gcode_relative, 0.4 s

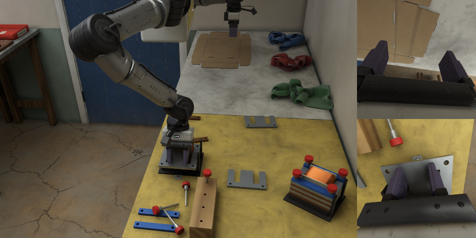R 97 -545 69, -1 -29 -96, -100 3 0, 39. L 262 365 178, 0 0 -100, 0 -100 0, 94. Base. Camera 249 -1429 793, -13 83 -54, 99 13 -4

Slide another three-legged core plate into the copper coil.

T1 G91 G1 X-0.3 Y3.1 Z-1.7 A-0.1 B-0.2 C0.0 S29.5
